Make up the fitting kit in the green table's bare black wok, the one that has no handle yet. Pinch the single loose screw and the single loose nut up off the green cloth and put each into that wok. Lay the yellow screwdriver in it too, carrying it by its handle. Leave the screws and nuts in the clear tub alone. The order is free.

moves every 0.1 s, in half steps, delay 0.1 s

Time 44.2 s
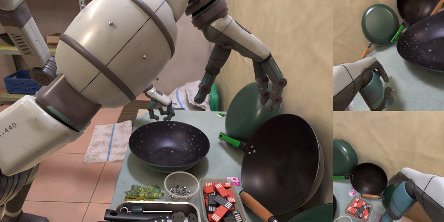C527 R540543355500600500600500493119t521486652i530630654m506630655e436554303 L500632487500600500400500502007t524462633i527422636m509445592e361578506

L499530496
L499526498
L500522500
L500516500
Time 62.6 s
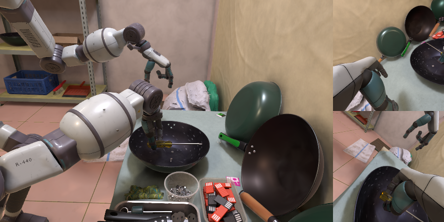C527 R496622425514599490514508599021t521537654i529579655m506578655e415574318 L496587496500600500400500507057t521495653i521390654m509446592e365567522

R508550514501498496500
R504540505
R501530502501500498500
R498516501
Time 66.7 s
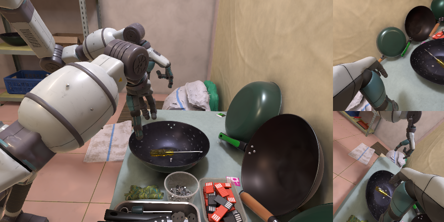C527 R488587401516598491514507599119t522487652i530630654m506630655e414567296 L496587496500600500400500507057t521495653i521390654m509446592e365567522

done
